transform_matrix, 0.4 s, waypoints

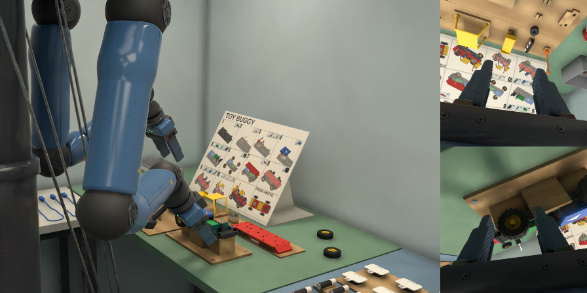R 330 -62 64, 61 21 -76, -1 97 26, 56. L 441 282 175, 50 7 -87, -14 99 0, 56. Base. Camera -414 -1189 595, 56 80 -23, 82 -57 2
right matrix: -0.792 -0.007 0.611 0.330 0.153 0.966 0.209 -0.062 -0.591 0.259 -0.764 0.064; gripper: 0.056
left matrix: -0.857 -0.140 0.496 0.441 -0.124 0.990 0.066 0.282 -0.501 -0.005 -0.866 0.175; gripper: 0.056
base: 0.000 0.000 0.000

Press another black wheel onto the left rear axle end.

right matrix: -0.786 -0.033 0.617 0.315 0.106 0.976 0.188 -0.064 -0.609 0.213 -0.764 0.097
left matrix: -0.857 -0.140 0.496 0.440 -0.124 0.990 0.066 0.282 -0.500 -0.005 -0.866 0.175
